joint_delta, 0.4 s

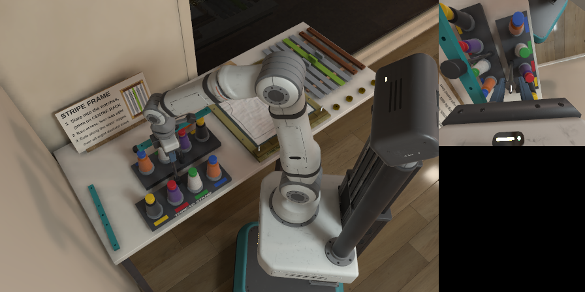R joints 11 9 118 0 54 138, 472 -78 1014, -1 0 -100, -52 85 0, 28. Torso joints 469. Base. Camera 213 562 1998, 9 -57 -82, -99 -10 -4

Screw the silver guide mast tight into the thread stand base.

R501499500503500284473 B500500500
